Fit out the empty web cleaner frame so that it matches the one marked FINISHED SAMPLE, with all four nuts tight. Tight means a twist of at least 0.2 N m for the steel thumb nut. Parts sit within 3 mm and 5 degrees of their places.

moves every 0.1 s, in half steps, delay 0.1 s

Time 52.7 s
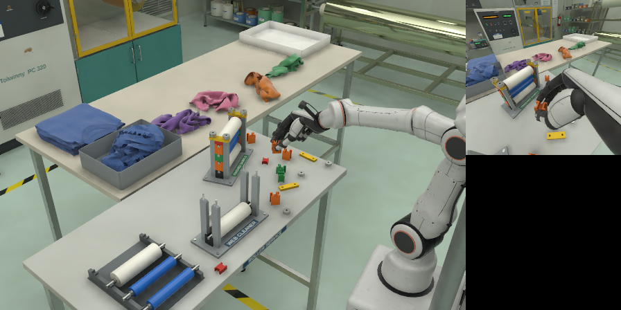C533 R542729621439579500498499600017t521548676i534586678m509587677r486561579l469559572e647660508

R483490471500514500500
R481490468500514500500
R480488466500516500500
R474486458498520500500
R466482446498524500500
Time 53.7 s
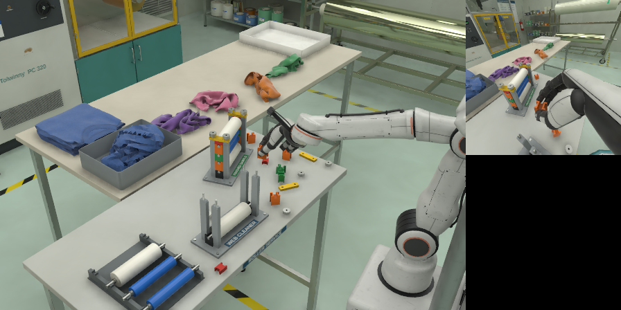C533 R527720596444579527542498591017t521548676i534586678m509587677r486561579l469559572e650659518

R452504428496534499500
R464520445496526499500
R481532470
R496528493498502500500
R504516501
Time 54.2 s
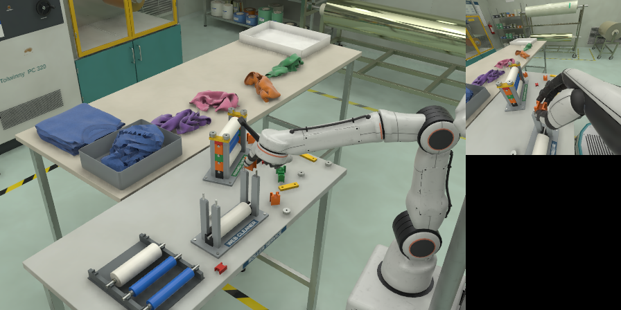C533 R517721580454579540565499576017t521548676i534586678m509587677r486561579l469559572e630658522

hold
hold
hold
R502500500498500500500
hold
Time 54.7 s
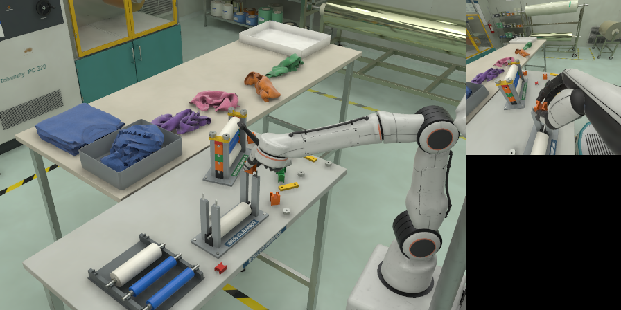C533 R517724580454579540564499577017t521548676i534586678m509587677r486561579l469559572e630658522

R501504502500502500500
R501508502502504500500
R500514500
R500518500
R502528500
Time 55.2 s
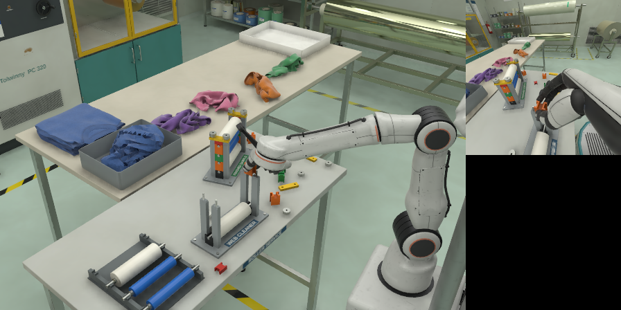C533 R517726581455579541566499575017t521548676i534586678m509587677r486561579l469559572e628659522

R504540501
R502560500
R502580500
R502588500
R502582500
